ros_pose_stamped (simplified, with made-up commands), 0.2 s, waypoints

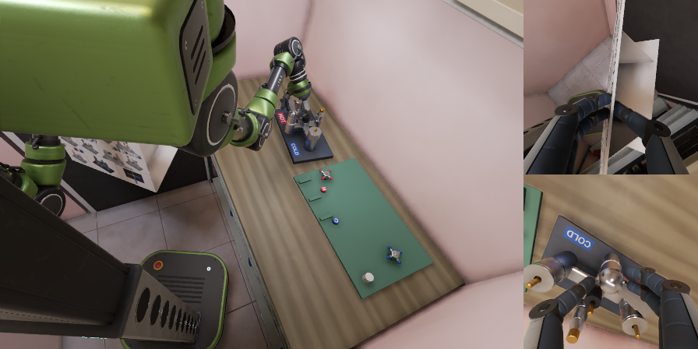R 601 -468 992, 0 0 -100, 58 81 0, 43, tips 0 -31 145, 12 29 147, -12 30 146. L 406 223 1072, -4 29 -96, 94 -32 -13, 0, tips 0 7 144, 12 -6 146, -12 -7 146. Base. Camera -175 -321 1671, 56 -4 -82, 5 -100 8
right_pose: {position: {x: 0.6008, y: -0.4678, z: 0.9920}, orientation: {x: -0.307, y: -0.952, z: 0.002, w: 0.000}}
right_gripper: {position: 0.0430}
right_thumb: {thumb_x: 0.0000, thumb_y: -0.0306, thumb_z: 0.1452}
right_index: {index_x: 0.0115, index_y: 0.0294, index_z: 0.1466}
right_middle: {middle_x: -0.0115, middle_y: 0.0297, middle_z: 0.1465}
left_pose: {position: {x: 0.4056, y: 0.2232, z: 1.0720}, orientation: {x: -0.811, y: -0.567, z: -0.068, w: 0.129}}
left_gripper: {position: 0.0000}
left_thumb: {thumb_x: 0.0000, thumb_y: 0.0073, thumb_z: 0.1445}
left_index: {index_x: 0.0115, index_y: -0.0061, index_z: 0.1456}
left_middle: {middle_x: -0.0115, middle_y: -0.0068, middle_z: 0.1458}
base: {forward: 0.0000, left: 0.0000, turn_left: 0.000}

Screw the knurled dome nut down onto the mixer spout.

right_pose: {position: {x: 0.6063, y: -0.4675, z: 0.9929}, orientation: {x: -0.235, y: -0.972, z: 0.002, w: 0.001}}
right_gripper: {position: 0.0549}
right_thumb: {thumb_x: 0.0000, thumb_y: -0.0365, thumb_z: 0.1451}
right_index: {index_x: 0.0115, index_y: 0.0355, index_z: 0.1465}
right_middle: {middle_x: -0.0115, middle_y: 0.0360, middle_z: 0.1461}
left_pose: {position: {x: 0.4057, y: 0.2230, z: 1.0731}, orientation: {x: -0.811, y: -0.567, z: -0.068, w: 0.128}}
left_thumb: {thumb_x: 0.0000, thumb_y: -0.0173, thumb_z: 0.1299}
left_index: {index_x: 0.0115, index_y: 0.0159, index_z: 0.1325}
left_middle: {middle_x: -0.0115, middle_y: 0.0166, middle_z: 0.1324}
base: {forward: 0.0001, left: 0.0000, turn_left: 0.000}
